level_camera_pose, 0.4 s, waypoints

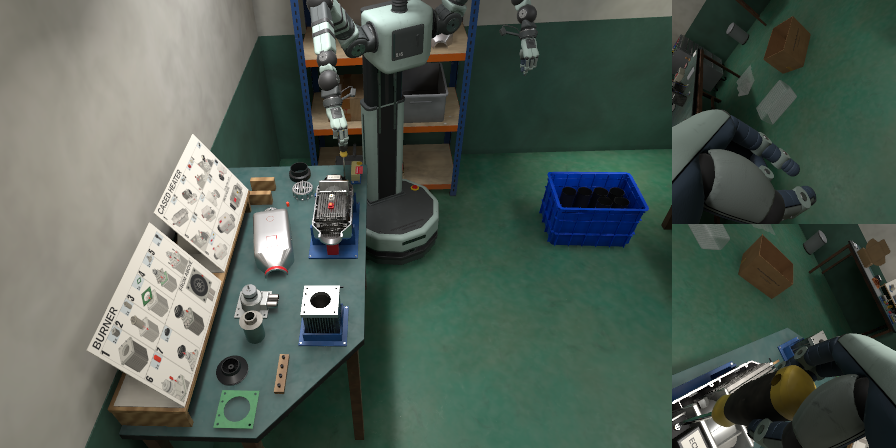R -50 942 1429, -5 100 -2, 26 0 -97, 22, tips 12 20 104, 20 58 106, 5 52 104, -8 36 47. L 658 909 1780, 1 100 1, -8 -1 100, 5, tips 13 -26 104, 13 -52 106, 5 -36 63, -9 -34 56. Base. Camera 2060, -5 68 73, 100 7 0
R488736607495600498526500403022t500500500i500500500m500500500r500500500 L665727695501600501492499600005t500500500i500500500m500500500r500500500 B500500500

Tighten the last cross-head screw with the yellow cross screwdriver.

R488736606498600494594500465007t503521494i497483494m500496498 Lt500501501
